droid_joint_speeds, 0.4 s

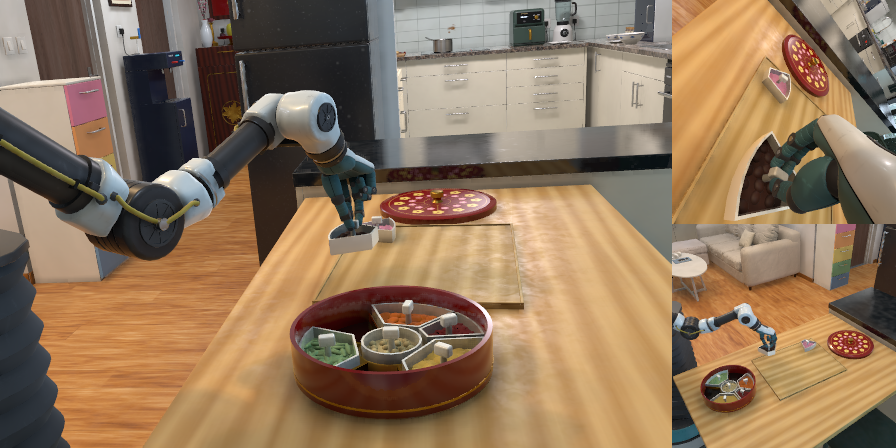R joints 45 -2 69 0 -74 -19, 668 -214 893, 5 -17 -98, 96 29 0, 7, tips 15 35 124, 23 57 126, 7 58 125, -9 41 58, -21 40 52. Torso joints 339. Base. Camera -219 -863 1215, 76 58 -28, 59 -80 -8

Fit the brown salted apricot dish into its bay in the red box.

[-0.05, 0.05, 0.13, 0.10, -0.08, -0.10, 1.00, 0.000, 0.000, 0.000, 0.000, 0.000, 0.000, 0.000, 0.000, 0.000, -0.002, 0.002, -0.001, -0.001, 0.002, -0.003, 0.000, 0.000, 0.000, 0.000]
